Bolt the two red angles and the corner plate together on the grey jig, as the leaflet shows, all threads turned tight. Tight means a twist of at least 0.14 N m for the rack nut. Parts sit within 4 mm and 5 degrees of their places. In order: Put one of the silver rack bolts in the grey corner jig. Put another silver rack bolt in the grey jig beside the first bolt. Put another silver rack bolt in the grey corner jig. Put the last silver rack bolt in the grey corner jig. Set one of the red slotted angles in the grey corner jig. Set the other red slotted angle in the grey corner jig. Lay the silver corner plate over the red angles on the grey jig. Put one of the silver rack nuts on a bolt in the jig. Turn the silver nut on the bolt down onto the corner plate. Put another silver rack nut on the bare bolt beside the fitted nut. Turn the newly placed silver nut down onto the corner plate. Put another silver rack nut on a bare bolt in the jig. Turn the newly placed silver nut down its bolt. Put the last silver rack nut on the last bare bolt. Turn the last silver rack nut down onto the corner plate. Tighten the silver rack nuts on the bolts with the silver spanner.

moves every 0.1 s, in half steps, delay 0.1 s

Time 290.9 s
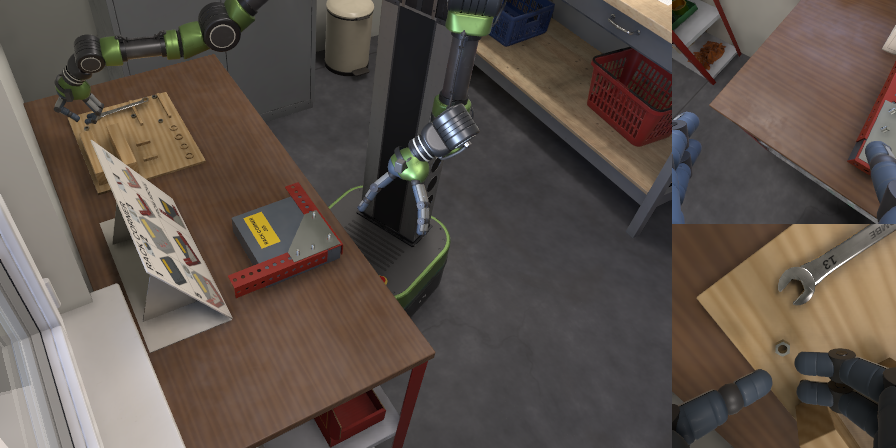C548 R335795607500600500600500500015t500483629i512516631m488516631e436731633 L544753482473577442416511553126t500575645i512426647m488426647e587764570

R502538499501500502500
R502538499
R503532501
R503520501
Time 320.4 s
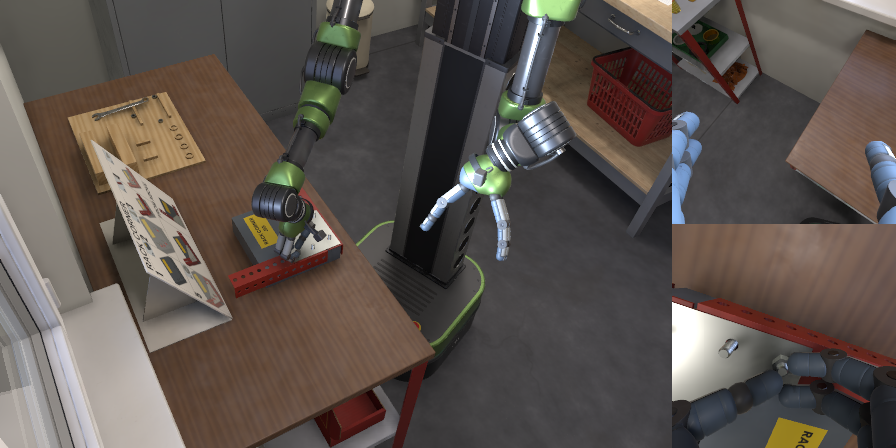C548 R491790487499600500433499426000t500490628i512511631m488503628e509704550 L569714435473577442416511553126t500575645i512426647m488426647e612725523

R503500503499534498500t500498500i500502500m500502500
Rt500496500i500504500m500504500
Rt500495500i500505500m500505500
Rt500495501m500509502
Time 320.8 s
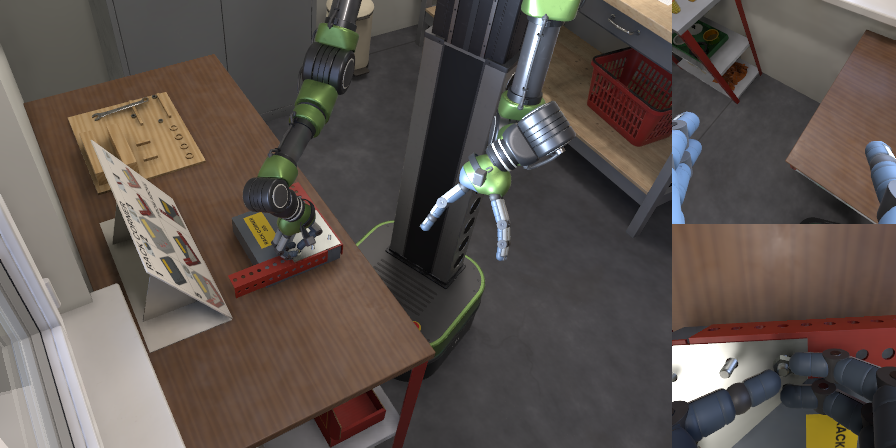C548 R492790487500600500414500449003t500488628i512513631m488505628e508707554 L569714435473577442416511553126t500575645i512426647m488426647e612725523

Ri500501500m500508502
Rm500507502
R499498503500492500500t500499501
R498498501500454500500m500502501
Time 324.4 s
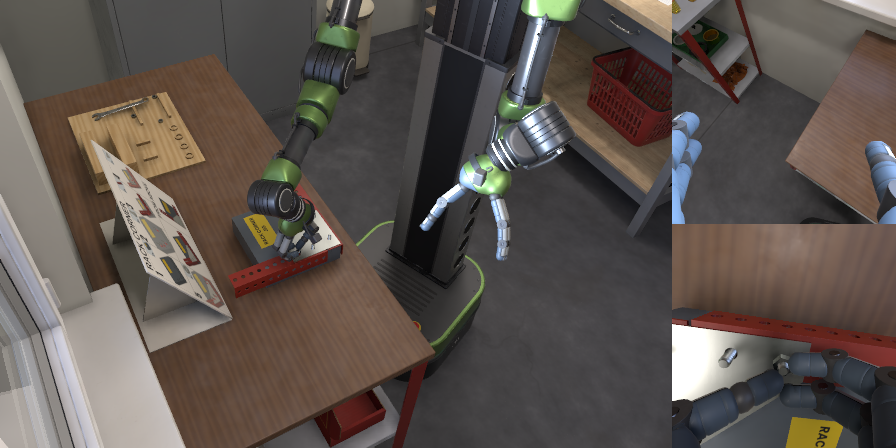C548 R491790487499600500422499438000t500491629i512512631m488504628e508706553 L569714435473577442416511553126t500575645i512426647m488426647e612725523

R501500502499504498500t500496500i500504500m500505500
R500500500497458499500t500495500i500505500m500506500
R497498499498410501500t500495501i500502500m500507502
R497498497500372500500m500506502
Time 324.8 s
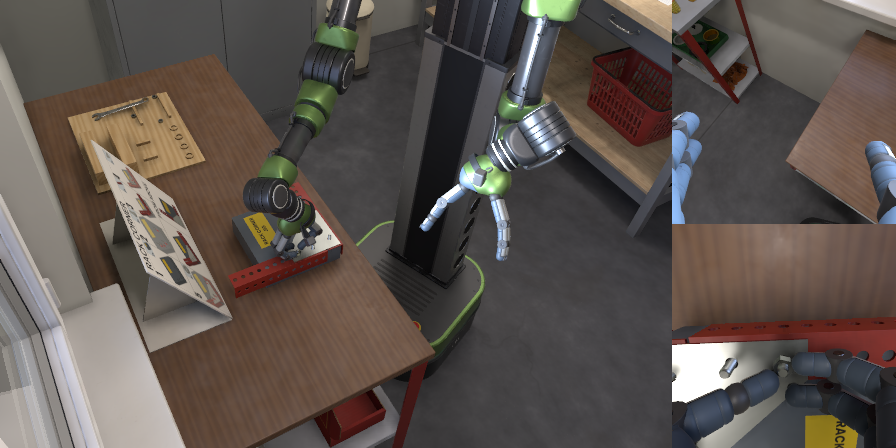C548 R491790487500600500416500445007t500487628i512515631m488508628e508707554 L569714435473577442416511553126t500575645i512426647m488426647e612725523

R499498496500352500500m500505502
R499496496502346499500
R501496496502342499500
R503496495501342502500
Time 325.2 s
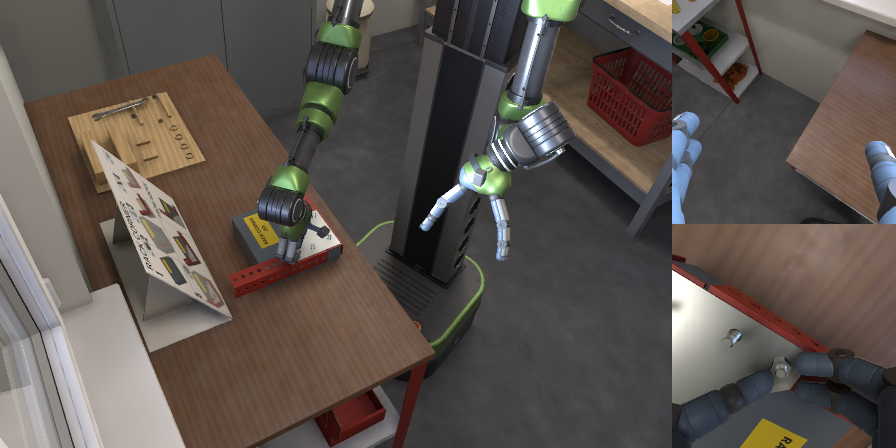C548 R491790486500600499471499404014t500484629i512516631m488515630e510702547 L569714435473577442416511553126t500575645i512426647m488426647e612725523

R503496497501342502500
R506498498501342502500
R506498500501342502500
R507498502501342504500
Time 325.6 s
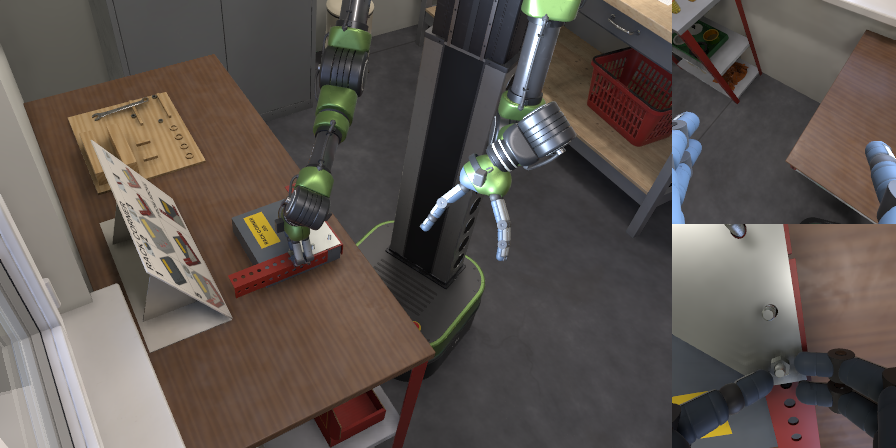C548 R491790485501600499550498413014t500484629i512516631m488515630e517707551 L569714435473577442416511553126t500575645i512426647m488426647e612725523

R505498503501350504500t500504500i500496500m500496500
R503496503501388504500t500505500i500495500
Rt500505500i500495500m500495500
R499498504501474502500t500505500i500495500m500495500
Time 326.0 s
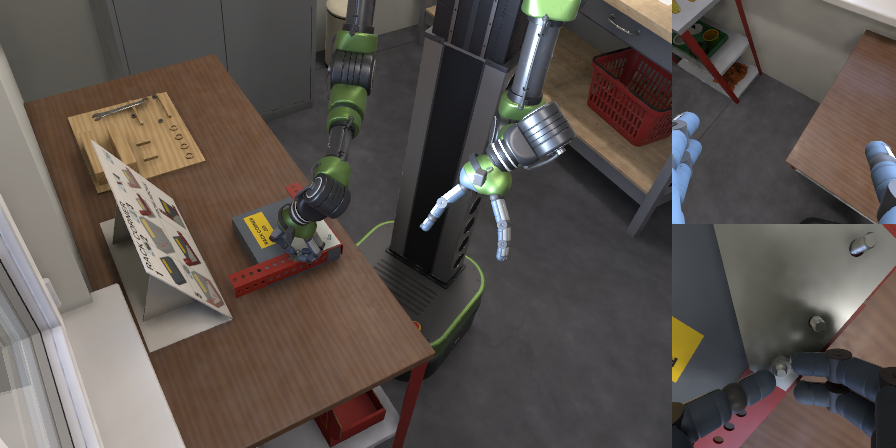C548 R492790484501600500596499473009t500487629i512513631m488513630e523715563 L569714435473577442416511553126t500575645i512426647m488426647e612725523

R501500504t500505500i500500499m500495500
R501500504500502500500t500499500i500500499m500495500
R501500504500512500500m500495500
R499502504500548500500t500503498i500496498m500499499
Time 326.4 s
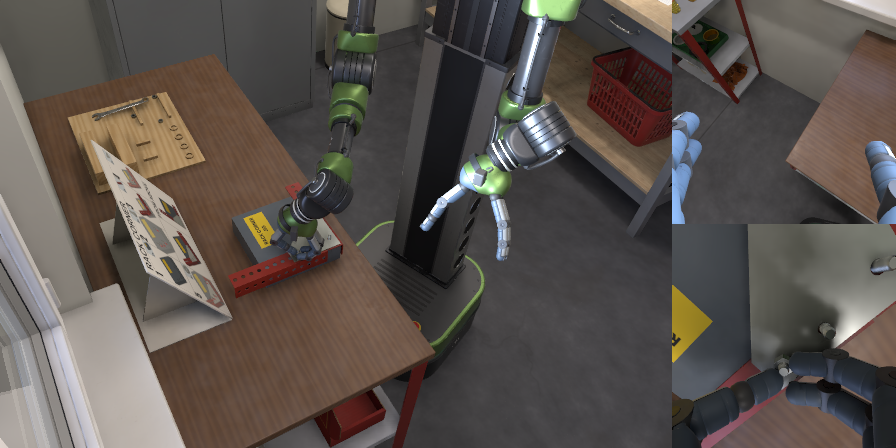C548 R492790484500600500599500485002t500491629i512512631m488507630e523716565 L569714435473577442416511553126t500575645i512426647m488426647e612725523

R495500504500592500500i500496499
R494500506500626500500
R494500508500646500500t500504499i500496499
R495500510500654500500t500504498i500495498m500500499
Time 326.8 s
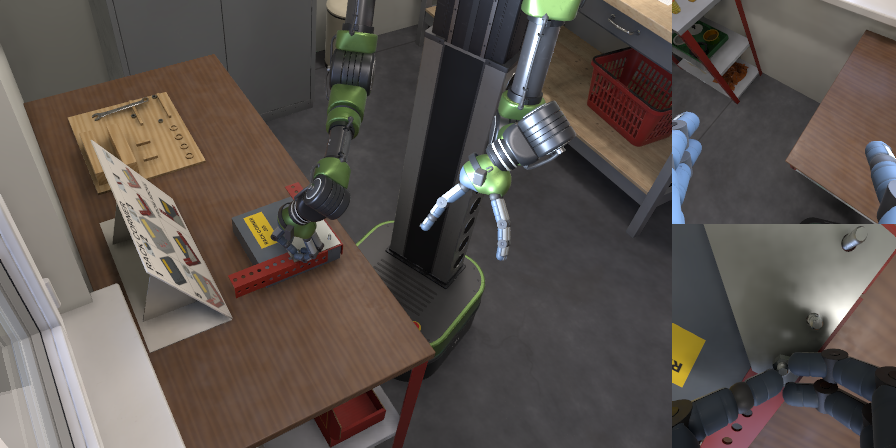C548 R492790484501600500588499452001t500491628i512512631m488506629e521713559 L569714435473577442416511553126t500575645i512426647m488426647e612725523

R496500512502656499500m500499499
R498500513502656499500t500505497i500494497
R500500513504656499500
R500500513504656499500
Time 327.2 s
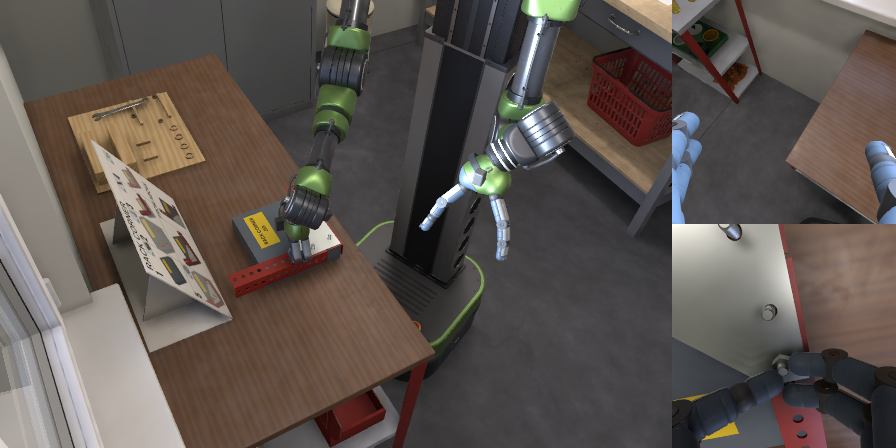C548 R491790485500600499536499407001t500491628i512512631m488506629e515704548 L569714435473577442416511553126t500575645i512426647m488426647e612725523

R502500512501658497500t500506497i500493496m500498499
R504500511501658497500
R506500511501650497500i500494497
R505500509501614497500t500502499i500498499m500501500
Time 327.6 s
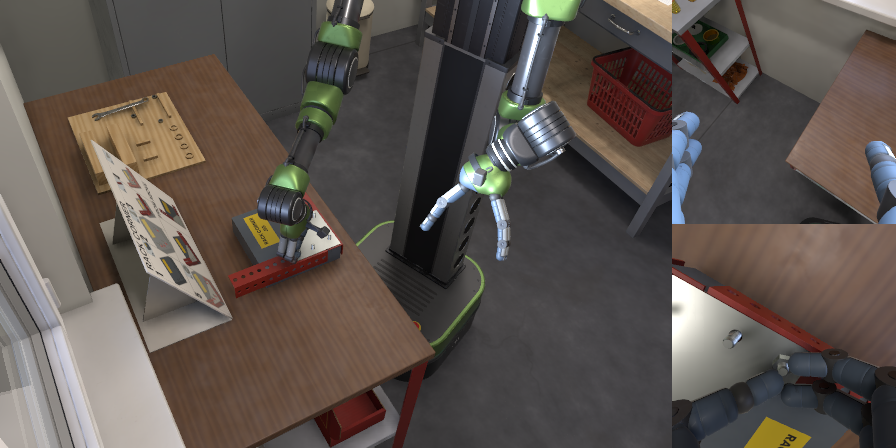C548 R491790487499600499449499414000t500491628i512512631m488504628e509703548 L569714435473577442416511553126t500575645i512426647m488426647e612725523

R504500505501570497500t500499500i500501500m500502501
Rt500497500i500502500m500504501
R503500501499514498500t500496500i500504500m500505501
Rt500495500i500505500m500505500
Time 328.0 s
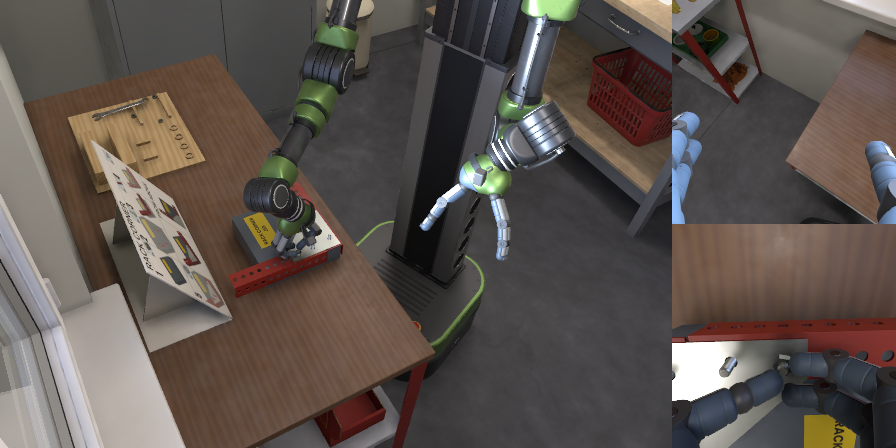C548 R491790487500600500415500448001t500490628i512513631m488506629e508707554 L569714435473577442416511553126t500575645i512426647m488426647e612725523

Rt500495501i500502500m500507501
Rm500506501
Rm500505501
R499498503500492500500m500503501
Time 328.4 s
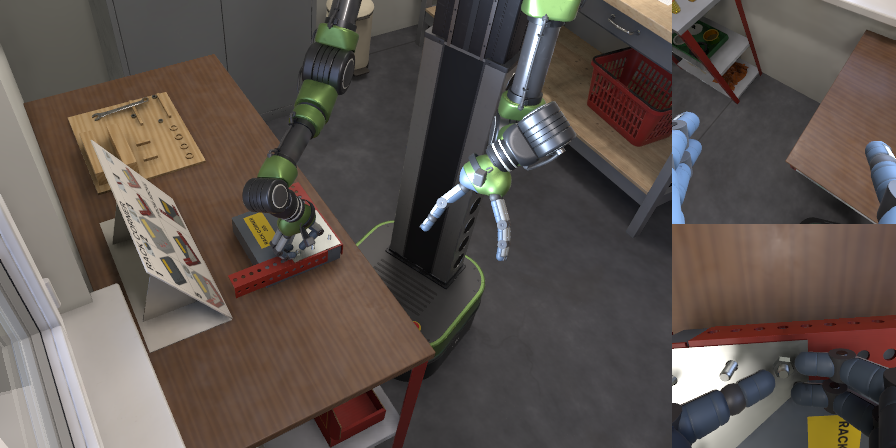C548 R492790487500600500413500450012t500485629i512516631m488513629e508707554 L569714435473577442416511553126t500575645i512426647m488426647e612725523

R498498501498456501500
R496498499498412501500
R497498497500376500500
R499496496500358500500
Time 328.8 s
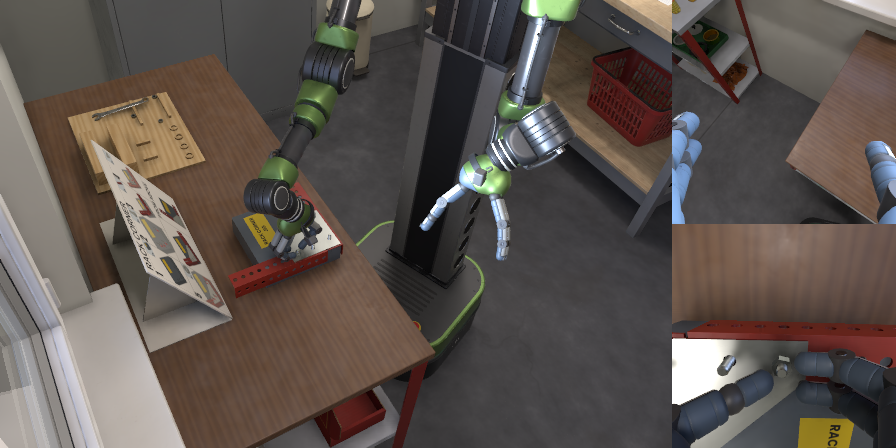C548 R491790487500600499423500437014t500484629i512516631m488515630e508706552 L569714435473577442416511553126t500575645i512426647m488426647e612725523

R501496496503352501500
R501496497502350499500
R501496497503348501500
R503496497501348502500
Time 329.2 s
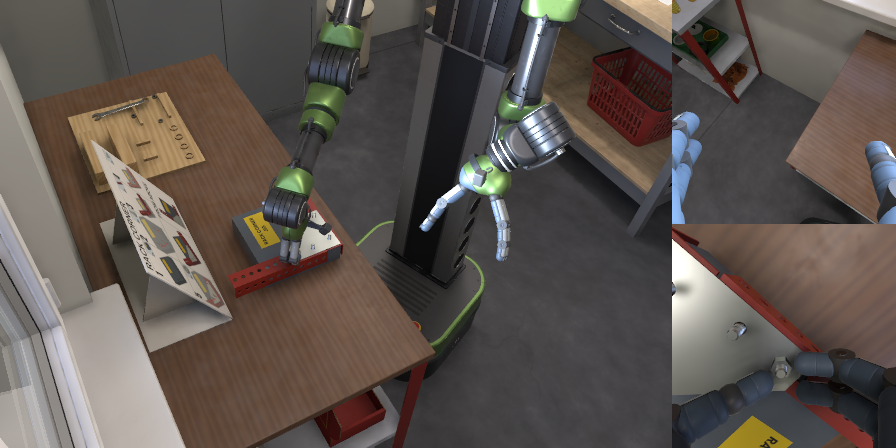C548 R491790486500600499486499401014t500484629i512516631m488515630e512702546 L569714435473577442416511553126t500575645i512426647m488426647e612725523

R504498499501348502500
R506498500501348502500
R504498501501348502500
R505496503501356502500t500503501i500496500m500496501
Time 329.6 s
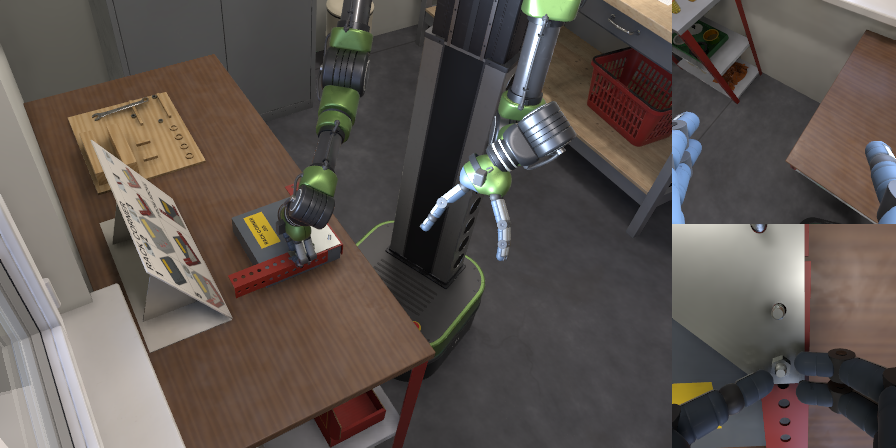C548 R491790485501600499561499421014t500484629i512516631m488515630e518708552 L569714435473577442416511553126t500575645i512426647m488426647e612725523

R503496503501392504500t500504501i500495500
Rt500505500i500495500m500495500
R501498504501474502500t500505500i500495500m500494500
R501500502500494500500t500505500i500499500m500494500
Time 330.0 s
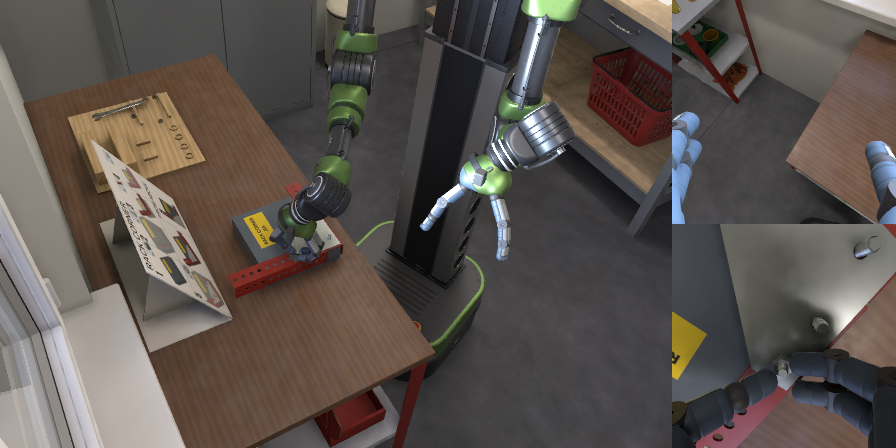C548 R492790485500600500596500472007t500487630i512512631m488512631e523715563 L569714435473577442416511553126t500575645i512426647m488426647e612725523

R501500502500502500500t500499500m500495500
R499500503500510500500t500501499i500497499m500499499
R499502504500546500500t500503498i500496498m500499498
R497500505500588500500t500504498
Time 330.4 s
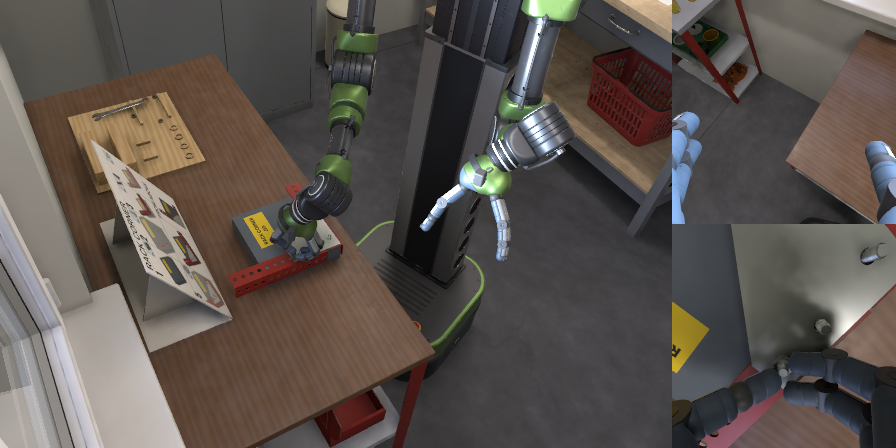C548 R492790484500600500597500474002t500489629i512512631m488506631e523715563 L569714435473577442416511553126t500575645i512426647m488426647e612725523

R496500506500622500500t500504498i500496498
R494500508500640500500i500495497m500499499
R495500510500646500500t500504498
R495500510502650499500i500494497m500499499
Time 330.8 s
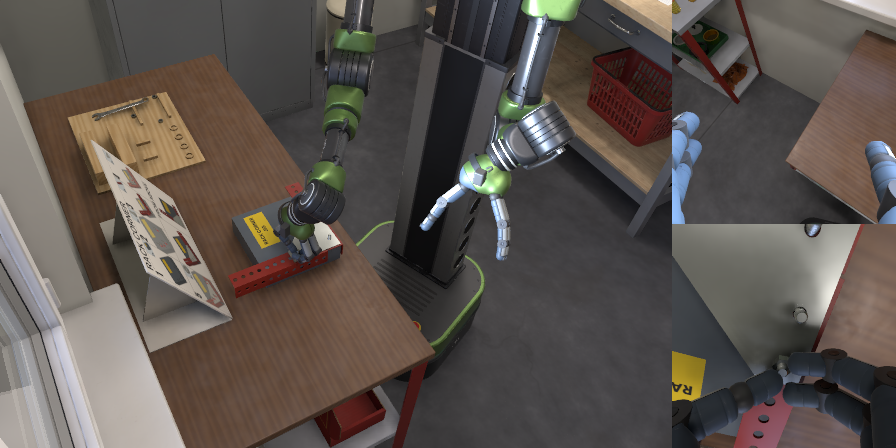C548 R491790485500600499572499430001t500491629i512511631m488506629e520710554 L569714435473577442416511553126t500575645i512426647m488426647e612725523

R497500511502650499500t500505497m500498499
R497500511502650499500
R500500513502650499500t500506497i500493497
R502500512501650497500
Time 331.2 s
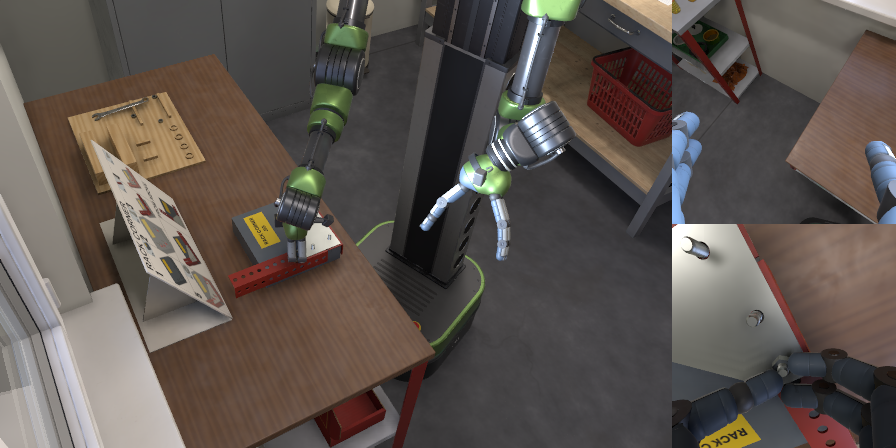C548 R491790486500600499503499400000t500490628i512511631m488504628e513702547 L569714435473577442416511553126t500575645i512426647m488426647e612725523

R504500511501652497500t500507496i500492496m500499499
R506500511501644496500t500506497i500494497
R505500509501610496500t500502499i500498499m500499500
R504500507501568497500t500499500i500501500m500501501
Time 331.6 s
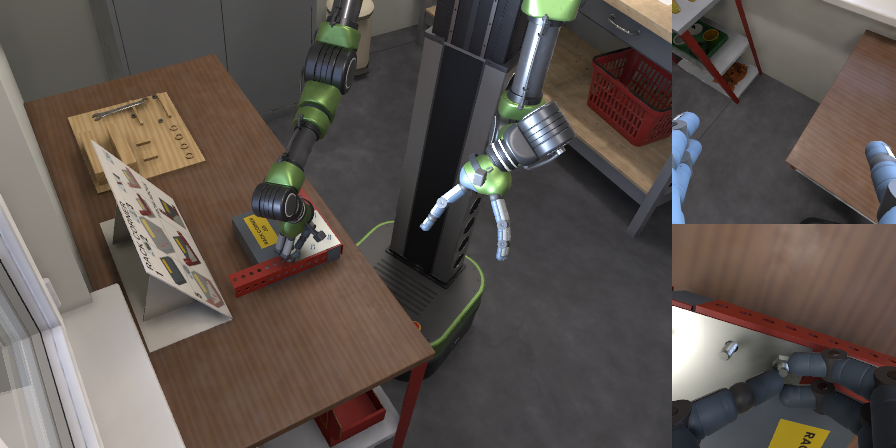C548 R491790487499600499439499421000t500491628i512511631m488503628e509705551 L569714435473577442416511553126t500575645i512426647m488426647e612725523

Rt500497500i500502500m500503501
R501500502500504500500t500496500i500504500m500505500
R498498501499458498500t500495500i500505500m500506500
R495498497498412501500t500496501i500503500m500509502
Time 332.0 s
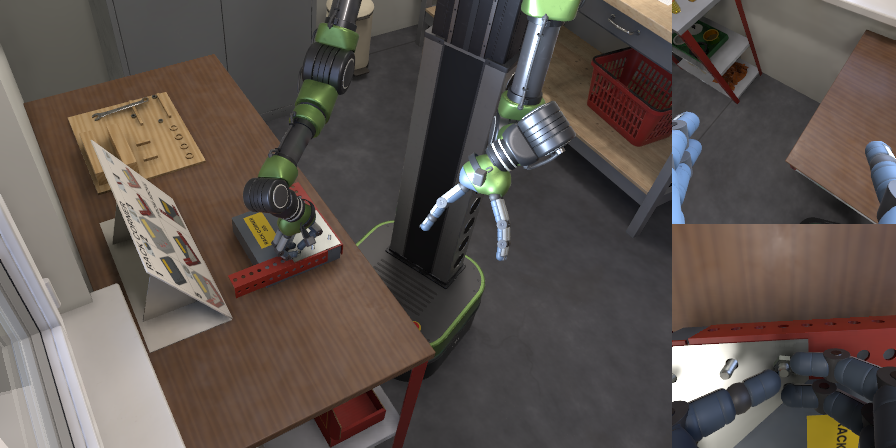C548 R492790487500600500414500449002t500489628i512513631m488505628e508707554 L569714435473577442416511553126t500575645i512426647m488426647e612725523

R497498497500376500500t500497501
R499498496500358500500t500498501i500500499m500506502
R501496496502352499500
R501496497502350499500
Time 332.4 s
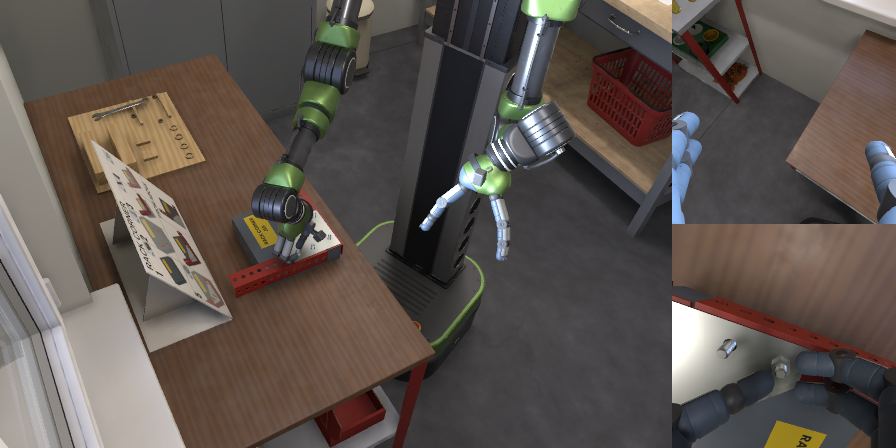C548 R491790486500600499450499413013t500484629i512516631m488514630e509702548 L569714435473577442416511553126t500575645i512426647m488426647e612725523

R503496497502350499500
R504496499501348502500
R504496499501348502500
R504498499501348502500
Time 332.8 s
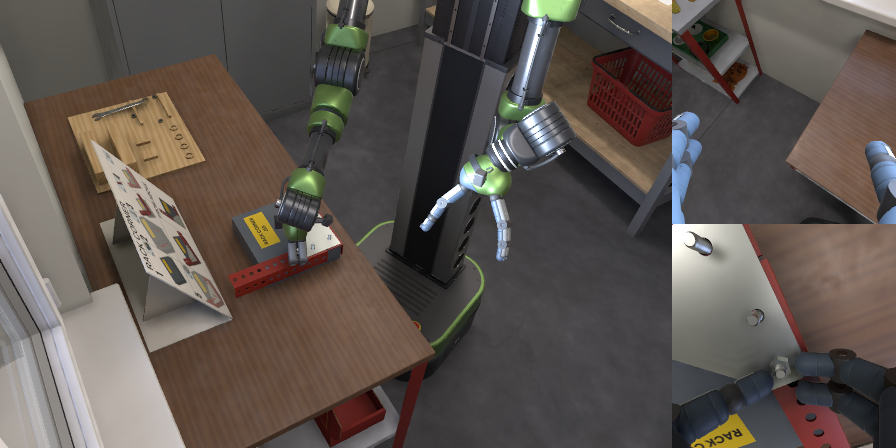C548 R491790485501600499526499403014t500484629i512516630m488515630e515704548 L569714435473577442416511553126t500575645i512426647m488426647e612725523

R504498501501350502500
R504498501501356502500t500504500i500496500m500496500
R505498503501394504500t500505500i500495500m500495500
hold
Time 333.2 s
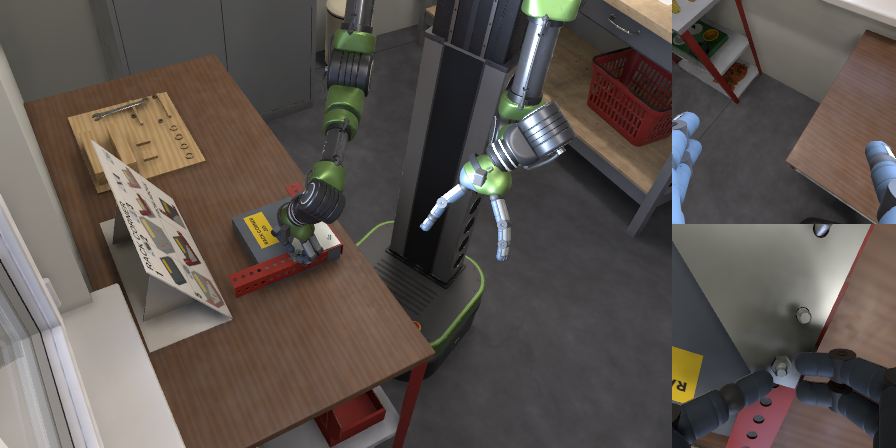C548 R492790484501600499582498442014t500484629i512516630m488515630e521713558 L569714435473577442416511553126t500575645i512426647m488426647e612725523

Rt500505500i500495500m500495500
R501498504500494500500t500505500i500495500m500495500
Rt500499500i500501500m500495500
R499500504500510500500t500498500i500500499m500495500
